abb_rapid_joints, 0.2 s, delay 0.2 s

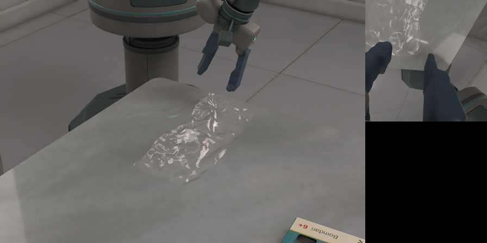R joints -15 58 106 -23 38 -105, 459 51 558, -26 -32 -91, -58 -70 41, 60. Torso joints 25. Camera 1603 -235 1127, -84 17 -51, 20 98 0
MoveAbsJ [-14.8,57.7,106.0,-23.0,38.4,-105.0], vmax, fine, tool0;
g_MoveTo 60.2;
Set_torso [24.9];

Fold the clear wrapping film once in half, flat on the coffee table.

MoveAbsJ [-8.4,56.3,117.8,-16.9,9.7,-112.9], vmax, fine, tool0;
